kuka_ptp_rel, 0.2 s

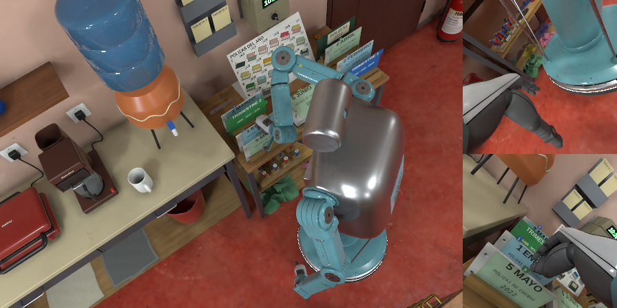R joints 115 11 -117 130 58 -112 151, 439 -113 917, 27 -17 -95, 80 -51 31, 7, tips 15 36 124, 21 58 126, 4 58 125. L joints -17 14 8 52 83 -39 -127, 104 322 406, -8 12 -99, -57 81 14, 96, tips 15 12 123, 21 -106 124, 4 -106 125. Torso joints 241. Base. Camera -28 645 2327, 33 -37 -87, -90 -41 -17

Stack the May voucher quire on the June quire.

R: PTP_REL {A1 -0.89, A2 -0.30, A3 -0.80, A4 -0.69, A5 -1.03, A6 0.32, A7 0.16}
R: GRIP(7.4)
L: PTP_REL {A1 0.08, A2 0.01, A3 -0.01, A4 -0.10, A5 -0.02, A6 -0.01, A7 0.00}
